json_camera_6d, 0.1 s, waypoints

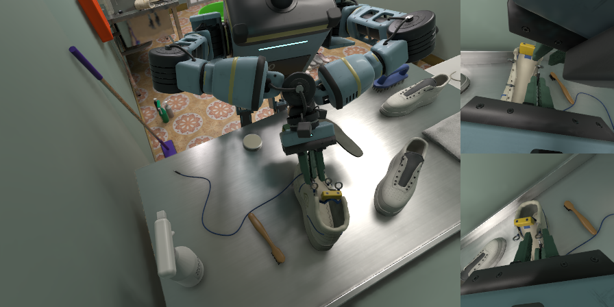R 200 56 540, 26 94 21, -96 23 12, 22. L 209 54 592, 1 95 -30, -100 4 8, 4. Base. Camera 1560, -8 -59 -80
{"right": {"position": [0.200, 0.056, 0.540], "rotation": [-0.067, 0.236, -0.970, -0.964, 0.234, 0.123], "gripper": 0.022}, "left": {"position": [0.209, 0.054, 0.592], "rotation": [-0.092, -0.296, -0.951, -0.996, 0.041, 0.083], "gripper": 0.004}, "base": [0.000, 0.000, 0.000]}

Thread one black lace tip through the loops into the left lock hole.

{"right": {"position": [0.199, 0.057, 0.539], "rotation": [-0.066, 0.228, -0.972, -0.965, 0.233, 0.120], "gripper": 0.022}, "left": {"position": [0.208, 0.058, 0.594], "rotation": [-0.092, -0.297, -0.950, -0.996, 0.040, 0.084], "gripper": 0.000}, "base": [0.000, 0.000, 0.000]}
